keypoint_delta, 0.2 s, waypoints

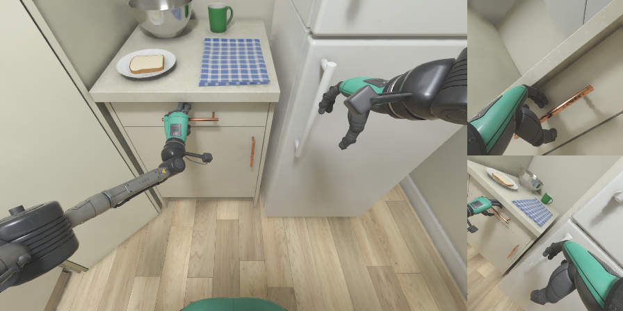R 205 293 320, -2 99 17, -17 -17 97, 75, tips 15 2 125, 23 91 126, 6 92 125, -10 40 66, -22 39 59. L -164 499 582, 0 48 87, 0 87 -48, 51, tips 15 -13 124, 24 -80 125, 7 -79 125, -10 -40 66, -21 -39 60. Base. Head 0 44. Camera 497, 0 77 63, 100 0 0

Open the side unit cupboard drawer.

R500500500501502496500500505t500500500i500500500m500500500r500500500l500500500 L500502506500505497501498502t500500500i500500500m500499500l500500499 B500500500 E500501
